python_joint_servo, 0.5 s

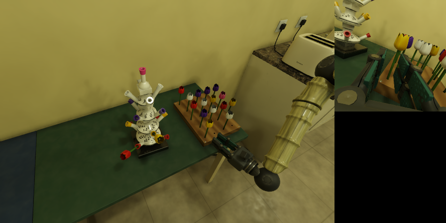R joints 73 66 41 131 -49 100 125, 538 -381 78, 97 -25 -1, -25 -97 5, 26. Torso joints 733. Base. Camera 506 109 706, 38 -58 -72, -82 -57 3
arm.servo_j([1.281, 1.156, 0.723, 2.286, -0.850, 1.748, 2.173])
arm.gripper.move(0.026)
torso.move(0.733)
base.move(0.000, 0.000, 0.000)

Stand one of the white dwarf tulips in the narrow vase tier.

arm.servo_j([1.322, 1.370, 0.750, 2.332, -0.640, 1.623, 2.220])
